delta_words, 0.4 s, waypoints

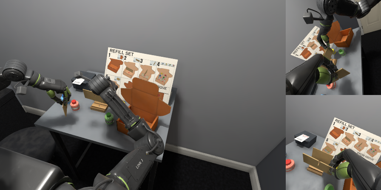R -179 553 629, -26 95 18, 32 -9 94, 0, tips 15 41 125, 24 54 125, 6 53 125, -10 42 56, -22 41 51. L -351 539 558, 5 100 3, -92 6 -38, 0, tips 15 -40 124, 25 -52 125, 6 -54 125, -10 -43 56, -22 -41 51. Base. Camera 1506, 2 65 76, 100 -3 0

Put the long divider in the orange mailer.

R right 68 up 38 near 65 tipnear 1 cw 4t502517493i498491497m499490495r500502499l501499500 L right 78 up 5 away 3 tipaway 1 cw 16t504482493i497510495m499508496r500500500l500500500
